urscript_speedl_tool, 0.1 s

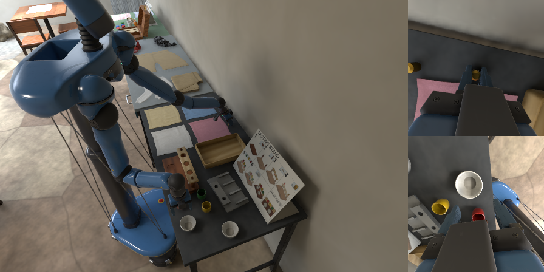R -143 1072 629, 1 100 0, -95 1 -32, 77. L 160 1175 1403, 36 92 14, 36 0 -93, 21. Base. Camera 2015, -2 68 73, 100 3 0

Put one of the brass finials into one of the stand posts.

speedl(in_tool([0.000, 0.000, 0.000, 0.00, 0.00, 0.00]), a=5) # right
rq_move(46) # right
speedl(in_tool([0.001, 0.000, -0.054, 0.00, 0.00, 0.00]), a=5) # left
rq_move(254) # left
set_base([0.000, 0.000, 0.00])
